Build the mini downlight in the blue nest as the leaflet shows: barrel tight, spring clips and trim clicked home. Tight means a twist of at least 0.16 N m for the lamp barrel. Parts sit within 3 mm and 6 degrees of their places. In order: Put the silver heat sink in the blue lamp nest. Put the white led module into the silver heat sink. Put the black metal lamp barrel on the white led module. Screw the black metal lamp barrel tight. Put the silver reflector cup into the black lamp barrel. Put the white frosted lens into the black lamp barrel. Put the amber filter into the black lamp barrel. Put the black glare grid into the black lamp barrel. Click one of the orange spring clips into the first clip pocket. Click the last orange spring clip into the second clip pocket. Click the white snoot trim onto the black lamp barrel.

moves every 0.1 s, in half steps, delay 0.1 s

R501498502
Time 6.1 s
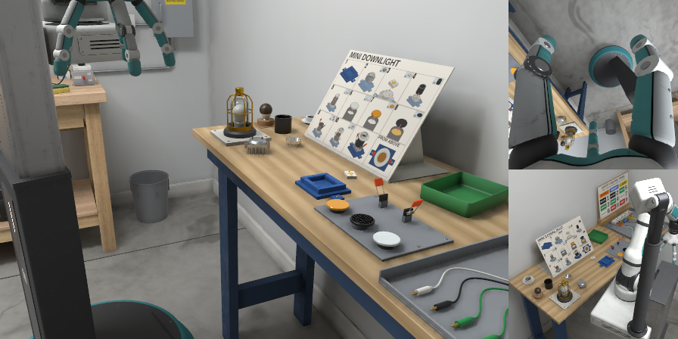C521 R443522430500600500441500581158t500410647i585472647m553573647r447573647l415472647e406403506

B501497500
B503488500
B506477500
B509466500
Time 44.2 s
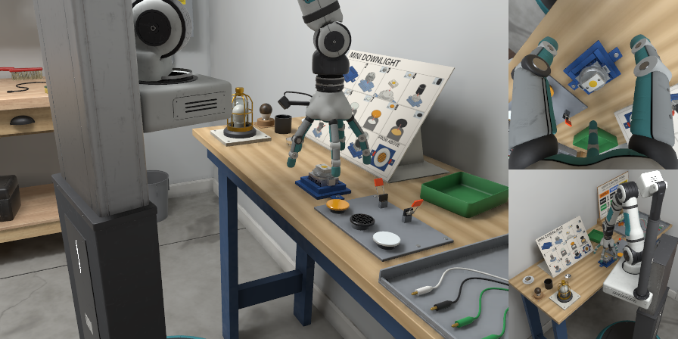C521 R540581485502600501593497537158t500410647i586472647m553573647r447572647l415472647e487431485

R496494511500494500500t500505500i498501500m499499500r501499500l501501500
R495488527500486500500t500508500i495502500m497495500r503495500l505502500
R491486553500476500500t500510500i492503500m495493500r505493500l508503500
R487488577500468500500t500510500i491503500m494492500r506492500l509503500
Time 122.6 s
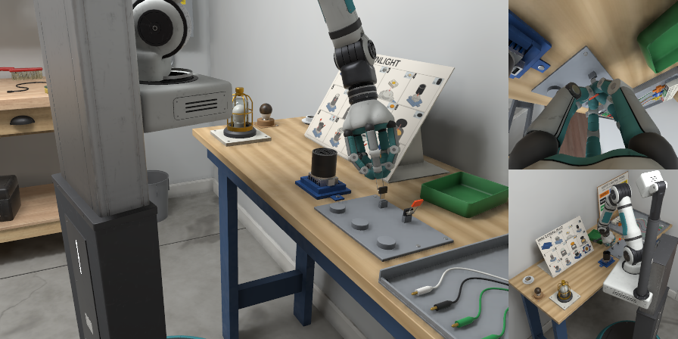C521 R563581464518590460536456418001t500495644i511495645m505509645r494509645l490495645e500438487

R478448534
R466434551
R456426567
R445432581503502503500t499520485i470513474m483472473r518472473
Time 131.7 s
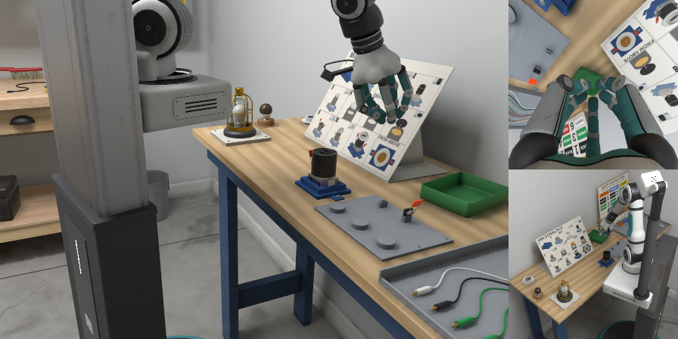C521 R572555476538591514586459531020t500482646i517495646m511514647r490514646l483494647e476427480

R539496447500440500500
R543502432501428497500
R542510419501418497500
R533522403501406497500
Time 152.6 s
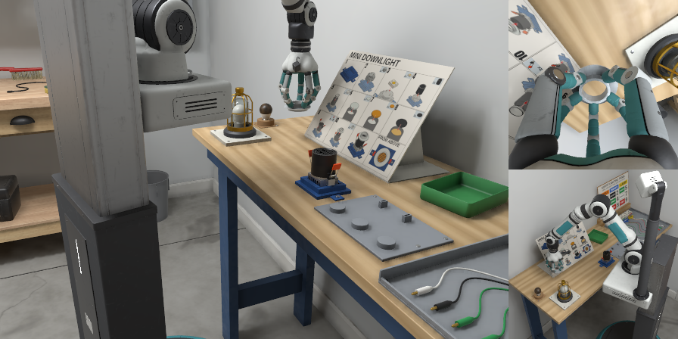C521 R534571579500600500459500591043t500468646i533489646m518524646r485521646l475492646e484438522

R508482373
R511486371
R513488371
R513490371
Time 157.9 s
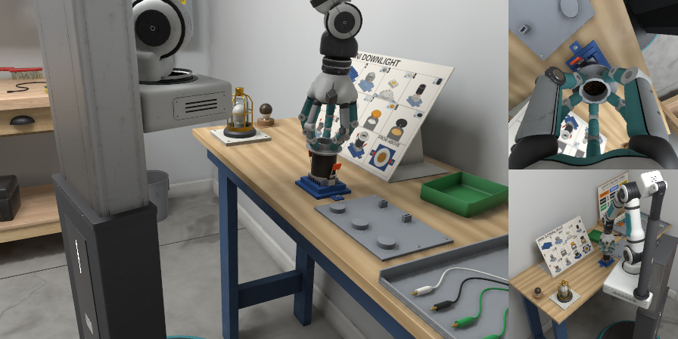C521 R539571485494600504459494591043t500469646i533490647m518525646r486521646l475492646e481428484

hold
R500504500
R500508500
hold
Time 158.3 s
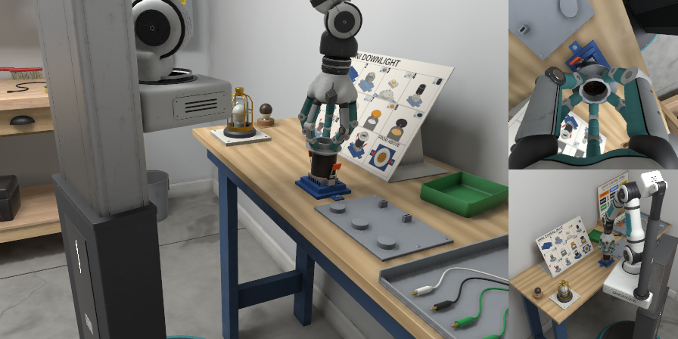C521 R540572485494600504459494591043t500469646i533490647m518525646r486521646l475492646e482429484

R499502498i485504494m492489495r509487493l514505493
hold
hold
R497504499
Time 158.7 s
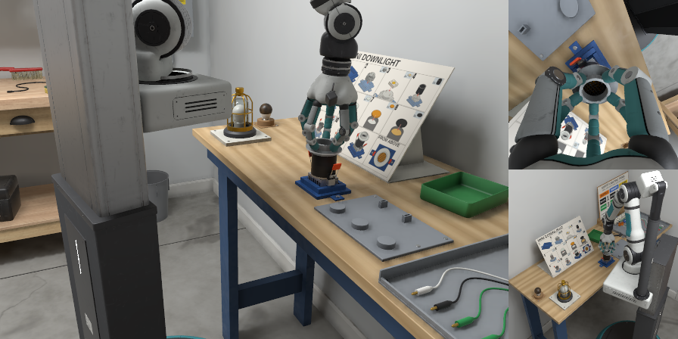C521 R540572485494600504459494591043t500469646i533490647m519525646r486522646l475492646e482429484

R497510499
R498514501
R498516501
R496520500
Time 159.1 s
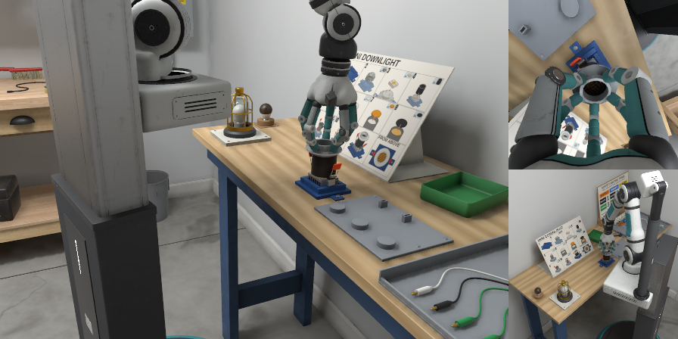C521 R540573485495600504459495591043t500469646i534490647m519525646r486522646l476493645e482429484

R496522500
R496522502
R496522502
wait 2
R498516501
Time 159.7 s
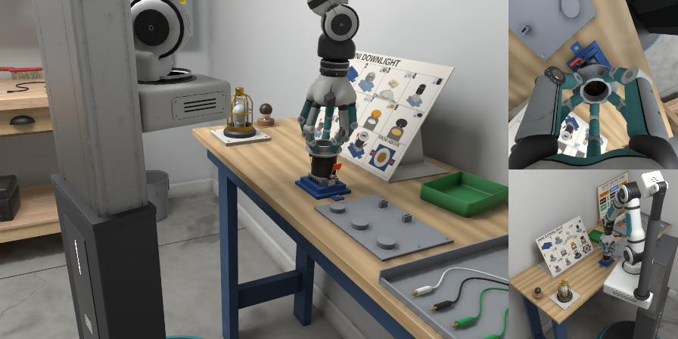C521 R540573485496600503459495591043t500470645i534490647m520526647r487523646l476493645e482429484

R498508501
R498502501
R497498499
R497494499
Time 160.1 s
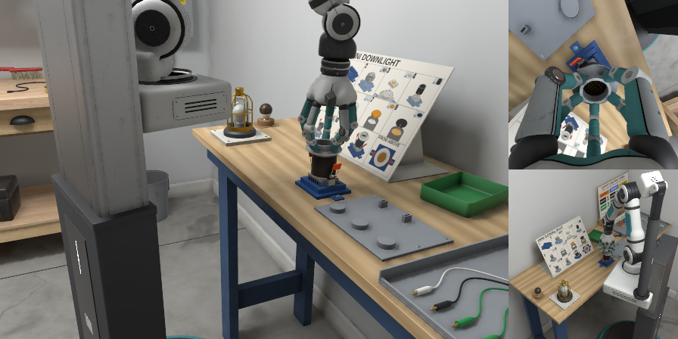C521 R540572485495600504459494591043t500469646i534489647m519525646r486522646l476493645e481429484

R500492500
R500492500501500502500
hold
hold
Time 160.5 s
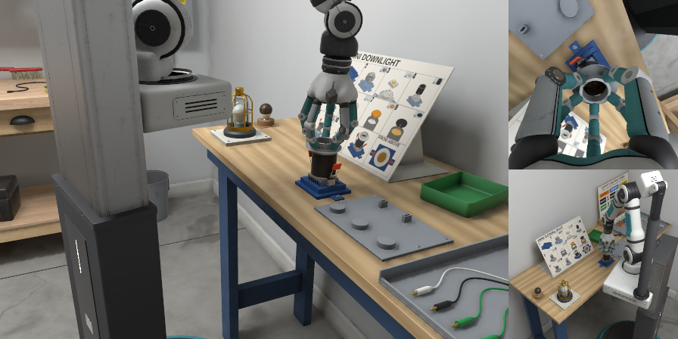C521 R540571485493600504459494591043t500469646i534489647m519525646r486522646l476493645e481428484

hold
R499504498
R499508498
R499506498
hold
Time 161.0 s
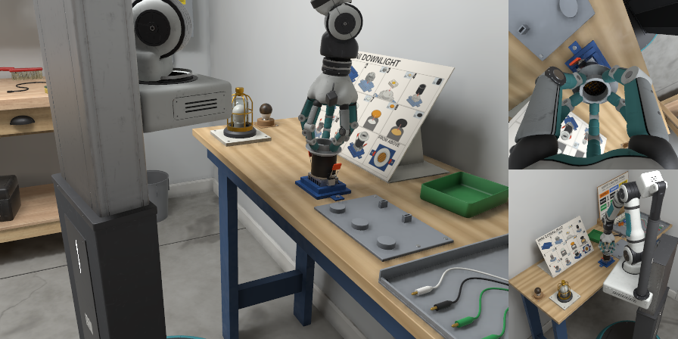C521 R540572485493600504459494591043t500469646i534489647m519525646r486522646l476493645e482429484

hold
R498506501
R498510501
R497514499
R497518499
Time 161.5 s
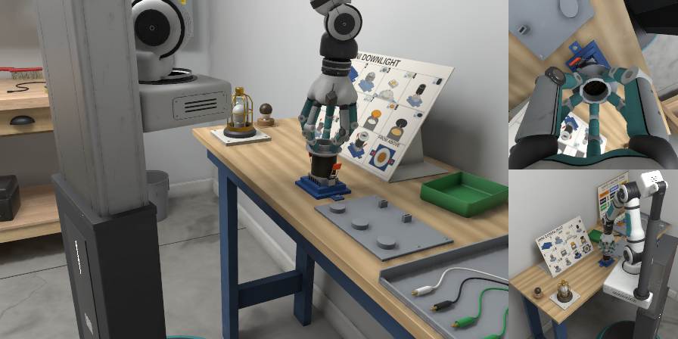C521 R540572485494600504459494591043t500469646i534490647m519525646r486522646l476493645e482429484

R496522502
R496522502
R496524502
hold
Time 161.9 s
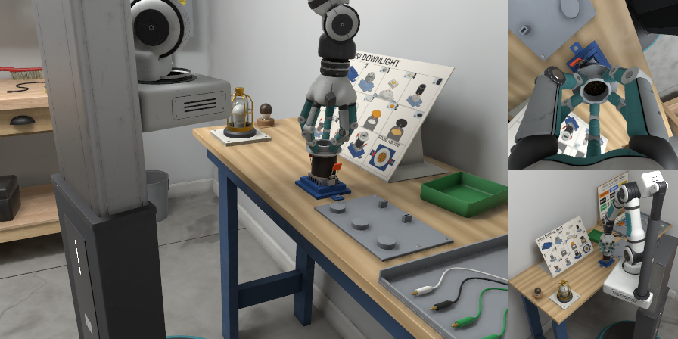C521 R540573485496600503459495591043t500470645i534490647m520526647r487523646l476494645e482429484

hold
R498516501
R498508501
R498502501
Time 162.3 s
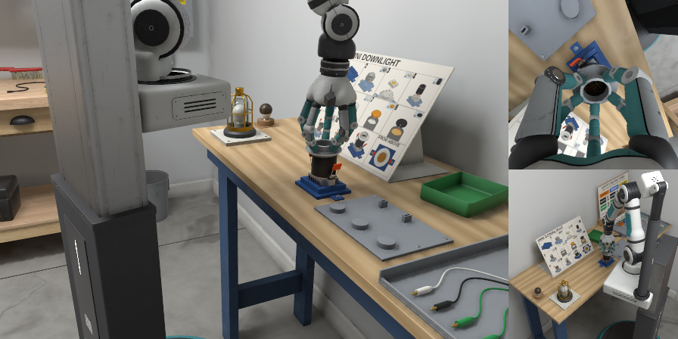C521 R540573485495600503459495591043t500470645i534490647m520525647r487522646l476494645e482429484

R497498499
R499494498
R500492500
R500492500
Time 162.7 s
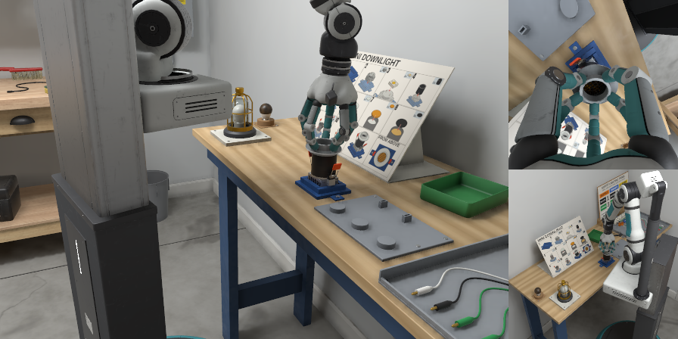C521 R540572485494600504459494591043t500469646i534489647m519525646r487522646l476493645e481429484

hold
hold
hold
R499504498
R497510499
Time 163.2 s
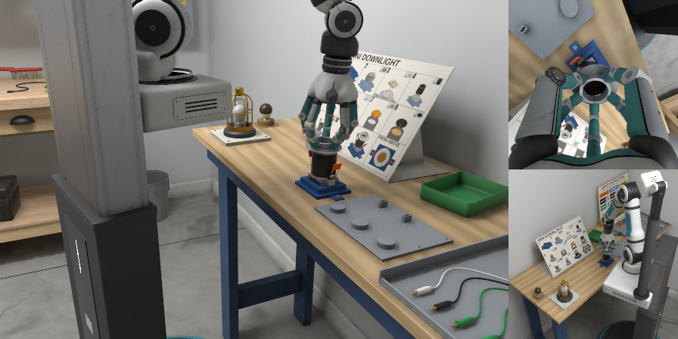C521 R540572485493600504459494591043t500469646i534489647m519525646r487522646l476493645e481429484

hold
hold
hold
R498506501
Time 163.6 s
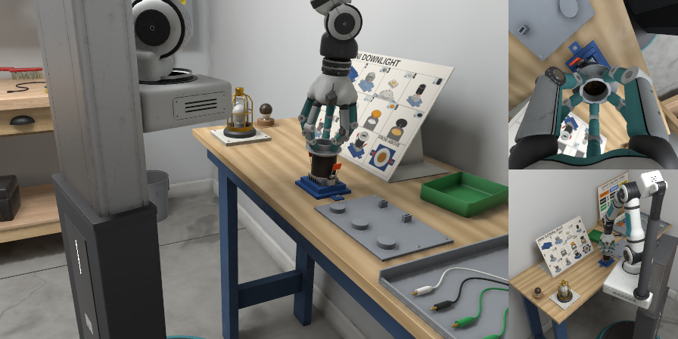C521 R540572485494600504459494591043t500469646i534489647m519525646r487522646l476493645e482429484

R498510501
R497514499
R497518499
R498522501
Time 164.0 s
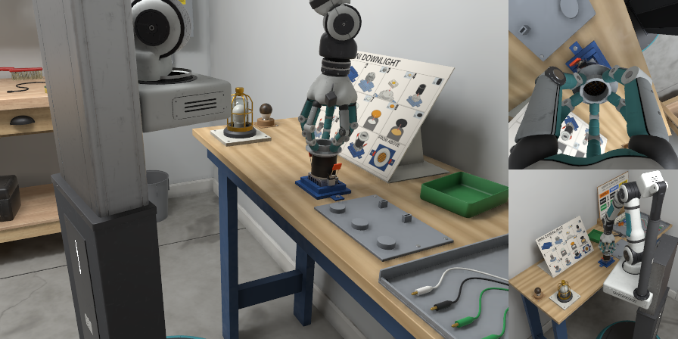C521 R540573485495600504459495591043t500470645i534490647m520526647r487523646l476494645e482429484

R496524502
hold
R496524502
hold
hold
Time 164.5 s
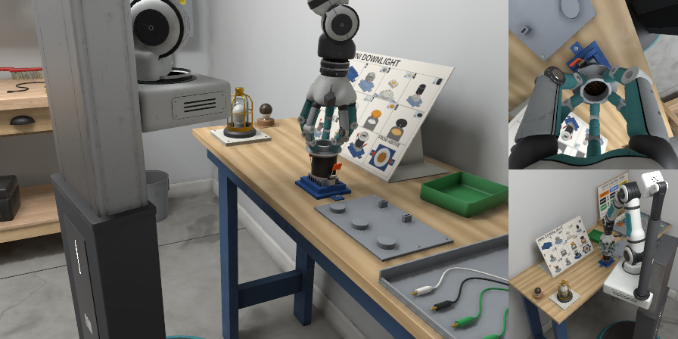C521 R540573485496600503459495591043t500470645i534490647m520526647r487523646l476494645e482429484

R498516501
R498508501
R498502501
R500498500
R499494498
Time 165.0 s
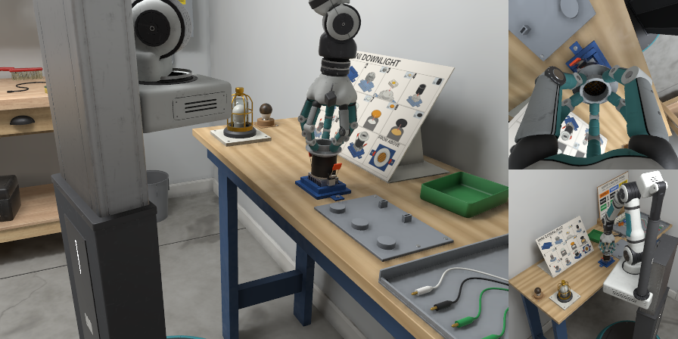C521 R540572485494600504459494591043t500469646i534489647m519525646r487522646l476493645e482429484

R499492498
R497492499
hold
hold
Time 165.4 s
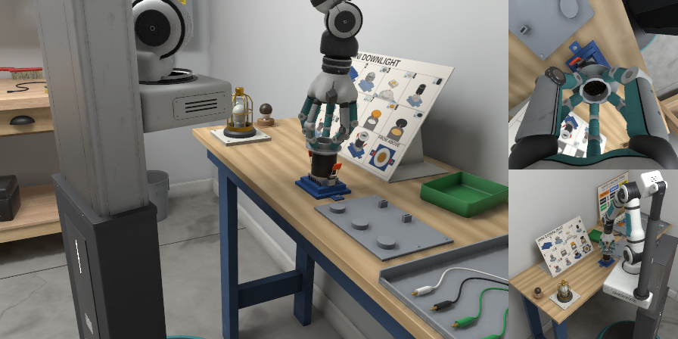C521 R539571485493600504459494591043t500469646i534489647m519525646r487522646l476493645e481428484

R500500500
hold
R500504500
R499508498
R499506498
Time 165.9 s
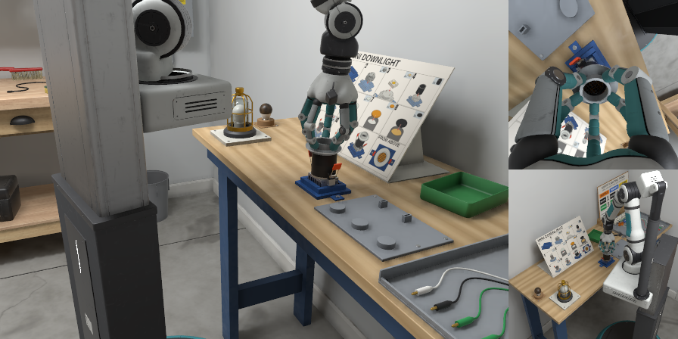C521 R540572485493600504459494591043t500469646i534489647m519525646r487522646l476493645e482429484

hold
hold
R499498503496500495500
R501496506490500493500
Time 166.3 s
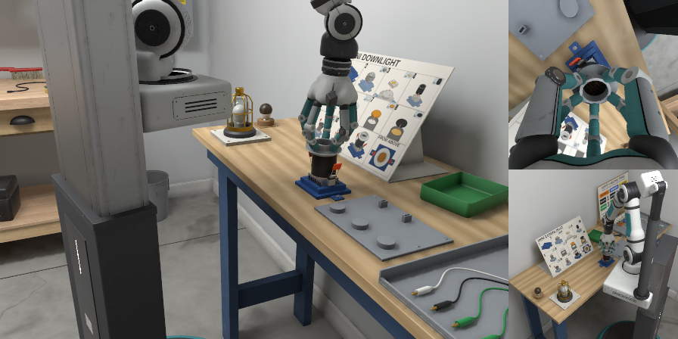C521 R540572485495600503459495591043t500469646i534489647m519525646r487522646l476493645e481429484

R501492506492500493500
R501488502496500495500
hold
hold
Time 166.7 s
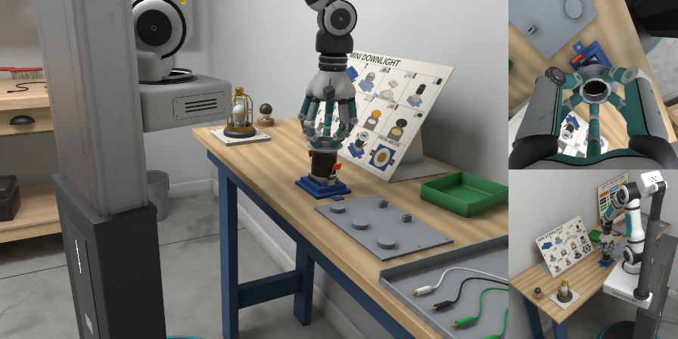C521 R540570486498600499459501591043t500469646i534489647m519525646r487522646l476493645e479428486

R500500500
Rt500511495m492489495r508487493
hold
R500506500498500501500
R500512500499500503500
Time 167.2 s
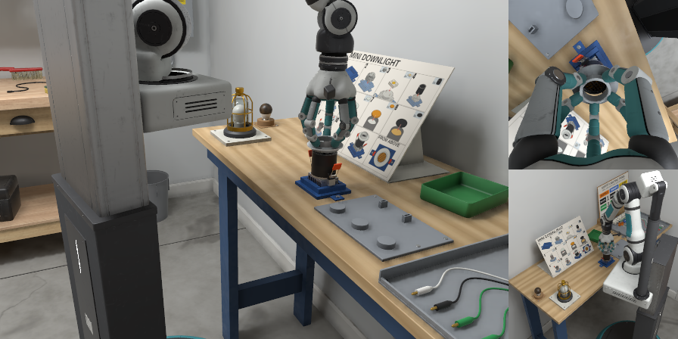C521 R540571486498600499459501591043t500469646i534489647m519525646r487522646l476493645e479428486

R500514500
R499512498
R499508498
hold
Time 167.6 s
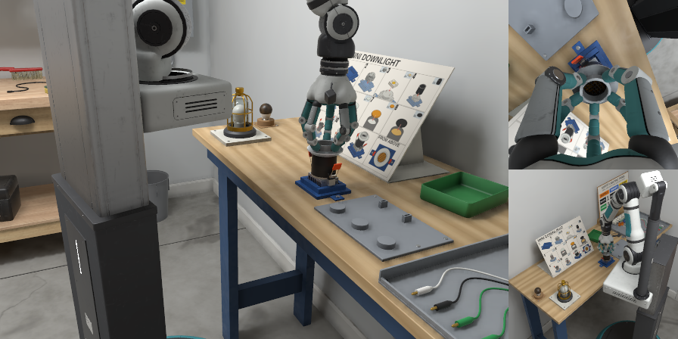C521 R540574486497600498459500591043t500469646i534489647m519525646r487522646l476493645e482429486

hold
R497504499
R497508499
R497510499
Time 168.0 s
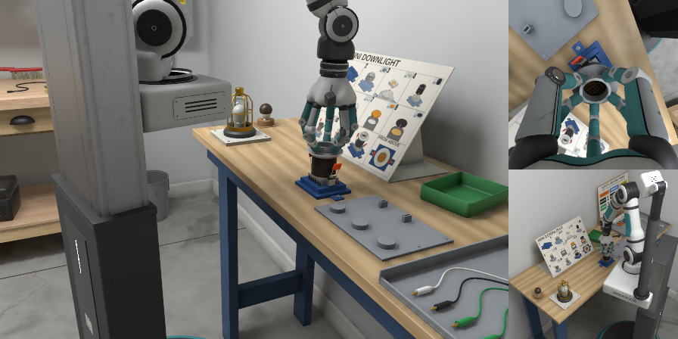C521 R541574486497600498459500591043t500469646i534489647m520525646r487522646l476493645e483429486

R497514499
R497516499
R497518499t500510496i484505494m490489494r507487494l513503494
R497518499
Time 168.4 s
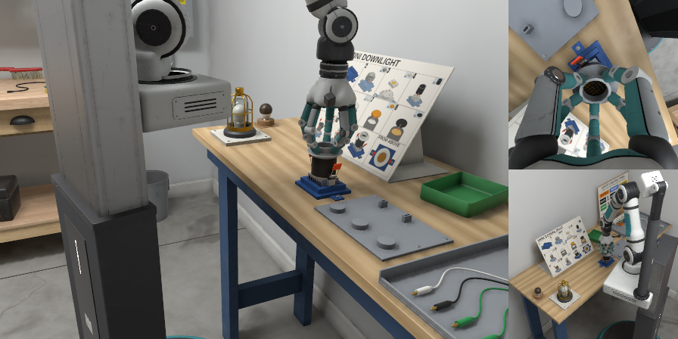C521 R540575486498600498459500591043t500469646i534489646m519524646r487522645l476493645e483429486

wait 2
R499512498
R499506498
R499502498
R499498498
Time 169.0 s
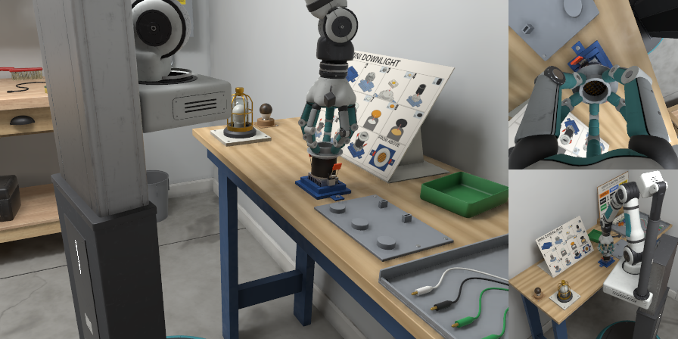C521 R540574486497600498459500591043t500469646i534489646m519525646r487522645l476492645e483429486

R499492498
R499490498
hold
R498494501
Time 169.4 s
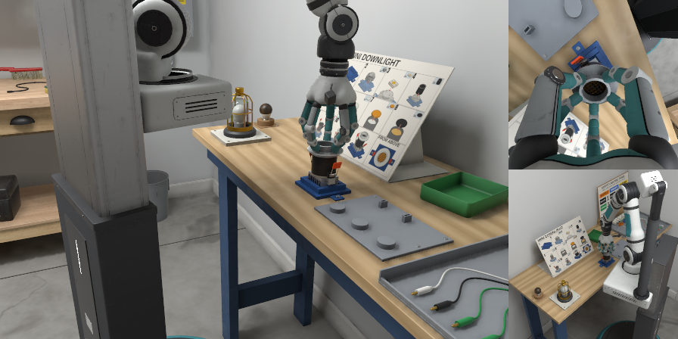C521 R540573486497600498459500591043t500469646i534489646m518525646r486522646l475492645e482429486

hold
hold
R499500498i485504494m492488494r509487493l513505494
R499504498
R499506498
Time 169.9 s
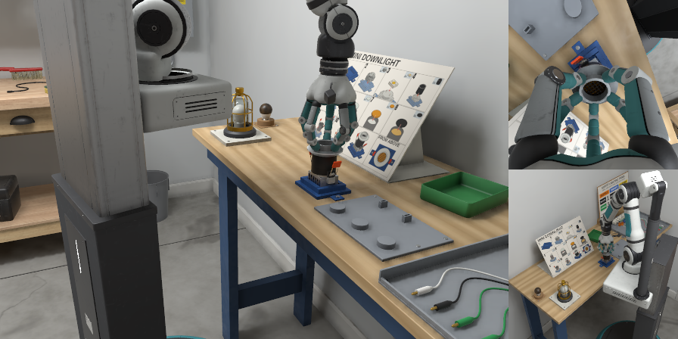C521 R540573486497600498459500591043t500469646i534489646m519525646r486522646l475492645e482429486

R499504498
hold
hold
hold
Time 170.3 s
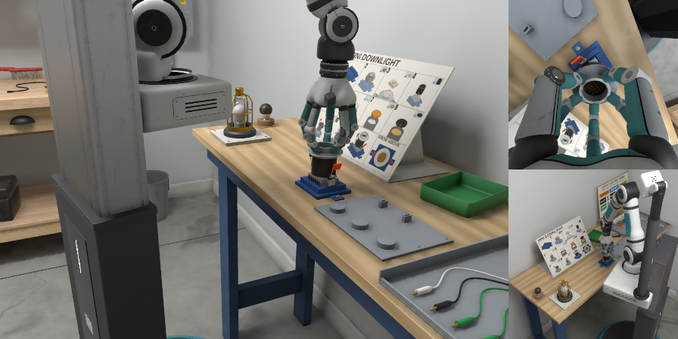C521 R540574486497600498459500591043t500469646i534489646m519525646r486521646l475492645e483429486

hold
R497500499
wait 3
Rt500505498i492502497m496494497r505493496l507503497
Rt500501500i499500500m500499500r500499500l501500500
Rt500499500i501500500m500501500r500501500l499500500
Rm500501500r499501500l499500500
Rt500499500m500501500r499501500l499500500
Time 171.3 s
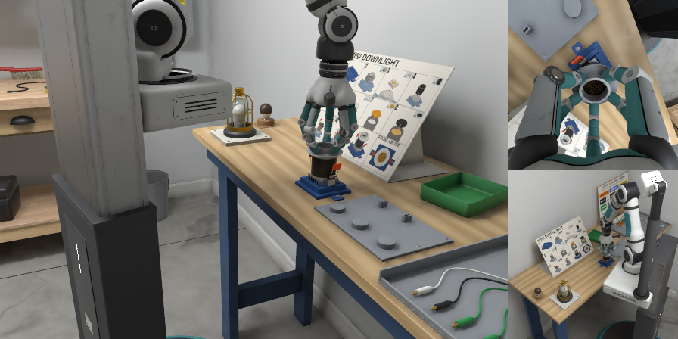C521 R540574486497600498459500591047t500466646i536489647m520526646r485523646l474492646e483429486

Ri501500500r499501500l499500500
Rt500495500i504499500m503504500r496505500l494498500
Rt500490500i508497500m505507500r490512501l485495501
Rt500489500i506498500r488514501l483494501
Ri503499500r488514501l484495501
Rt500499500m501502500l488496500
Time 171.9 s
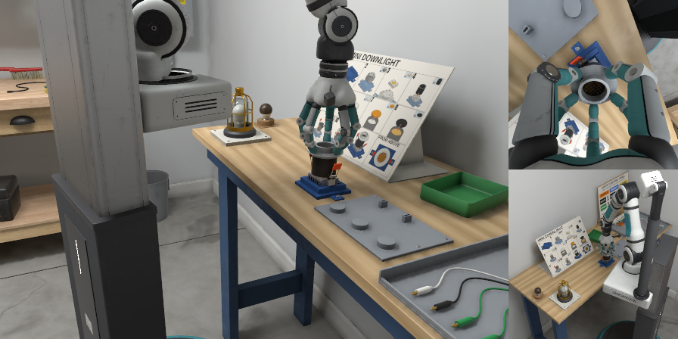C521 R540574486497600498459500591068t500456646i542486647m524532646r476533646l461487646e483429486

Rt500503500i499500500r499500500l499500500
Rr503496500l504501500
Ri498501500l506502500
hold
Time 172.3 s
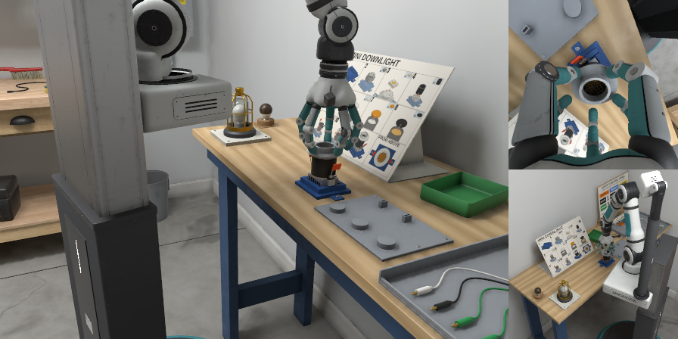C521 R540574486497600498459500591070t500458646i541486647m525533646r474536647l457486646e483429486

hold
R500496500
R500488500
R497478499
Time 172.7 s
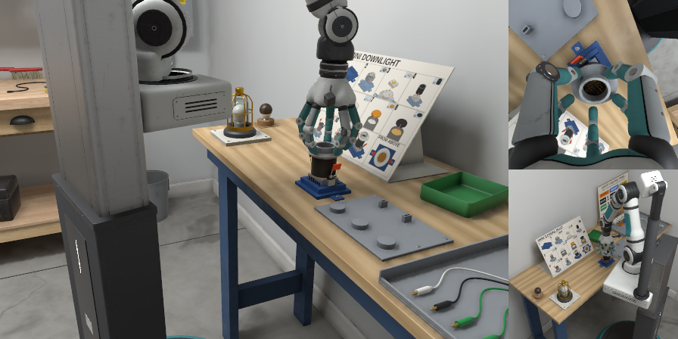C521 R540574486497600498459500591068t500458646i540487647m525533646r475534647l460487646e482429486

R497474499
R494466496
R489456494
R481444491
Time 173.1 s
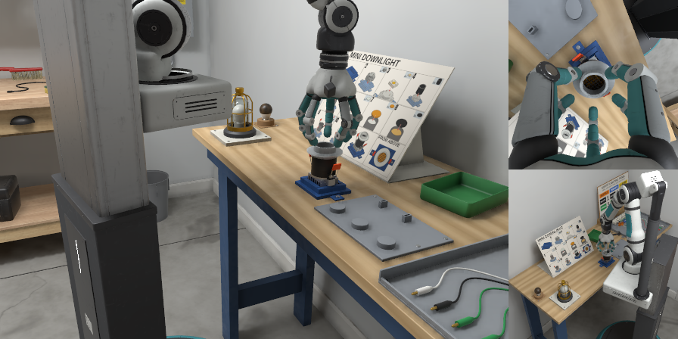C521 R540567486497600498459500591068t500458646i540487647m525533646r475534647l460487646e474426485

R477432489
R478436490
R483452492
R491472495
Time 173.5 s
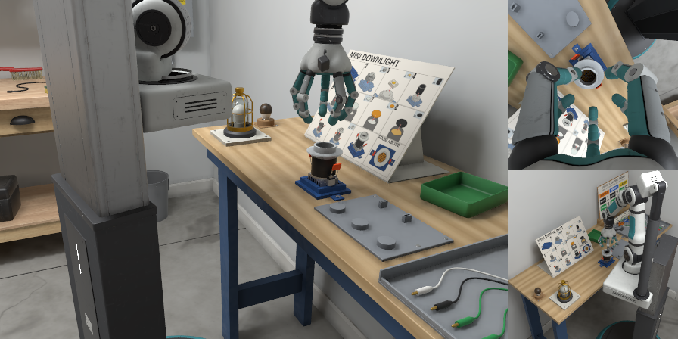C521 R535554484498600498459501591068t500458646i540487647m525533646r475534647l460487646e460424485

R497488497
hold
hold
hold
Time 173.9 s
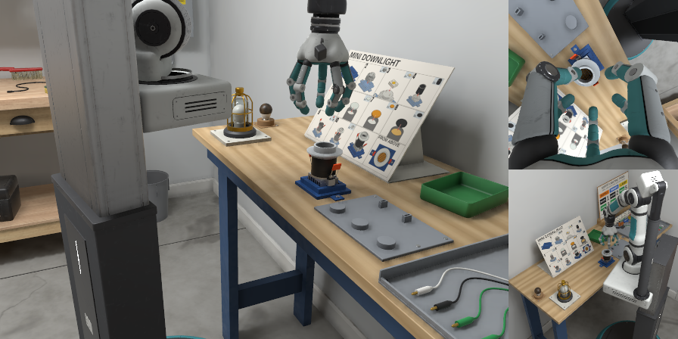C521 R534552484497600498459500591068t500458646i540487647m525533646r475534647l460487646e458424485

hold
hold
hold
hold
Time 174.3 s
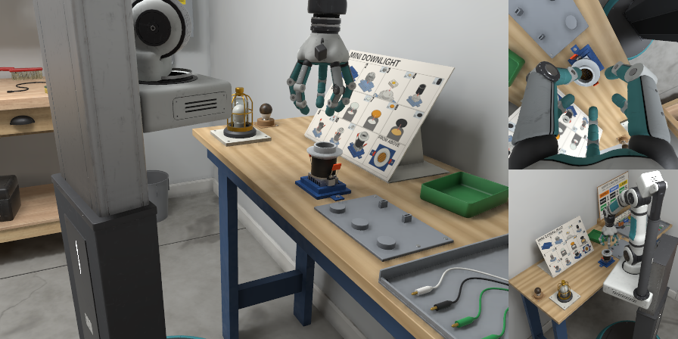C521 R534552484497600498459500591068t500458646i540487647m525533646r475534647l460487646e458424485

hold
hold
hold
hold
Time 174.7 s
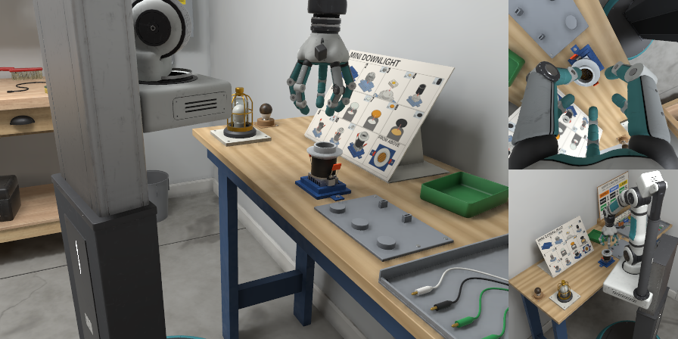C521 R534552484497600498459500591068t500458646i540487647m525533646r475534647l460487646e458424485

done
